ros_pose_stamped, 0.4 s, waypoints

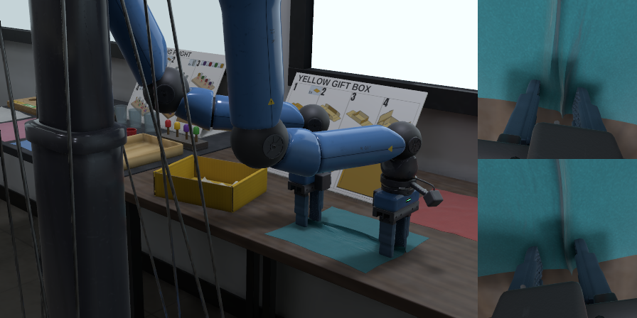R 394 -324 13, 0 0 -100, 100 -3 0, 38. L 401 -106 13, 0 0 -100, -100 4 0, 38. Base. Camera -687 -894 553, 70 65 -29, 68 -73 1
right_pose: {position: {x: 0.3942, y: -0.3240, z: 0.0132}, orientation: {x: 0.719, y: 0.695, z: 0.000, w: 0.001}}
right_gripper: {position: 0.0380}
left_pose: {position: {x: 0.4012, y: -0.1058, z: 0.0133}, orientation: {x: 0.692, y: -0.722, z: 0.002, w: 0.001}}
left_gripper: {position: 0.0382}
base: {forward: 0.0000, left: 0.0000, turn_left: 0.000}

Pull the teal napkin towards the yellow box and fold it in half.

right_pose: {position: {x: 0.3947, y: -0.3233, z: 0.0100}, orientation: {x: 0.719, y: 0.695, z: 0.000, w: 0.001}}
right_gripper: {position: 0.0312}
left_pose: {position: {x: 0.4009, y: -0.1052, z: 0.0100}, orientation: {x: 0.692, y: -0.722, z: 0.002, w: 0.001}}
left_gripper: {position: 0.0304}
base: {forward: 0.0000, left: -0.0001, turn_left: 0.000}
